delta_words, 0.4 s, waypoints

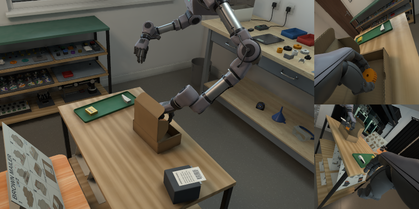R -59 827 1787, -8 97 -24, -30 -25 -92, 47, tips 15 16 125, 23 78 126, 5 78 126, -11 40 66, -27 38 59. L 66 870 1193, -5 100 2, 91 5 -41, 34, tips 14 -21 124, 23 -71 125, 5 -70 125, -12 -43 56, -28 -41 51. Base. Camera 1742, 2 54 84, 100 -4 0

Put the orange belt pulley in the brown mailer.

R right 0 open 1t500500500i500500500m500500500r500500500 L down 55 close 15t501483497i499507499m500509497r500501501l500500500
